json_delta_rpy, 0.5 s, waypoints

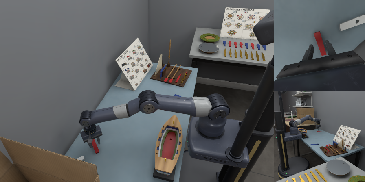R 711 213 790, 0 0 -100, 74 67 0, 42. Base. Camera 237 832 1788, 23 -74 -64, -97 -26 -4

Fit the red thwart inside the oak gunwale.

{"arm": {"position": {"x": 0.0, "y": 0.5, "z": -36.7}, "rotation": {"roll": 0.0, "pitch": -0.5, "yaw": 0.0}}, "base": {"forward": 0.0, "left": 0.1, "turn_left": 0.0}}
